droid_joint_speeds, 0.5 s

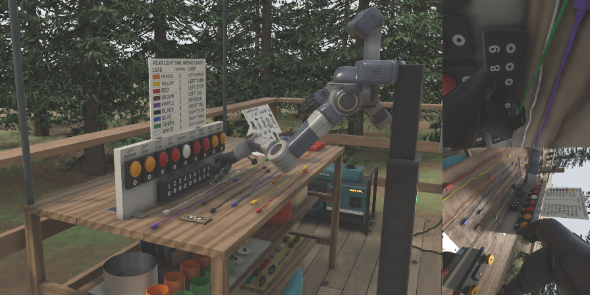R joints 97 63 -53 92 110 -95 -111, 400 -439 289, 71 0 -71, 0 100 0, 96, tips 15 -12 123, 21 106 124, 4 106 125, -13 107 122, -28 104 102. L joints 21 46 -73 70 -11 -77 24, 618 203 47, 11 70 -70, -98 18 2, 1, tips 15 -35 124, 16 -58 126, 7 -44 64, -9 -41 57, -21 -40 52. Torso joints 647. Base. Camera -225 1772 556, 45 -87 -20, -89 -46 0

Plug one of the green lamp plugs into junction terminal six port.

[0.00, 0.00, 0.00, -0.01, 0.00, 0.00, 0.00, 0.00, 0.000, 0.000, 0.000, 0.000, 0.000, 0.000, 0.000, 0.000, 0.000, 0.000, 0.000, 0.000, 0.000, 0.000, 0.000, 0.56, 0.13, -0.02, 0.39, 1.01, 0.45, -1.06, 1.00, 0.000, 0.000, 0.000, 0.000, 0.000, 0.000, 0.000, -0.001, -0.002, -0.001, -0.004, -0.003, -0.001, -0.002, -0.002, -0.002, 0.000, 0.000, 0.000]
